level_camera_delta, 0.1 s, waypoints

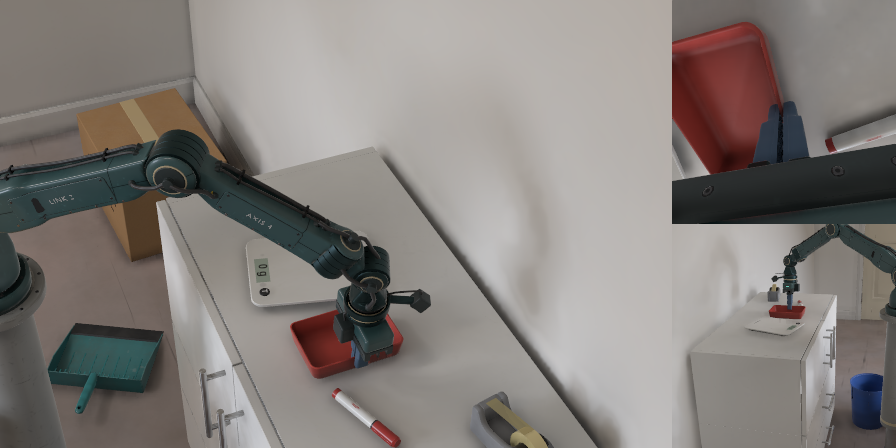R 42 1284 1178, -5 99 13, 39 14 -91, 2. Camera 2112, 0 65 76, 100 0 0

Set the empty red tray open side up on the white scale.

R500498500500501500498
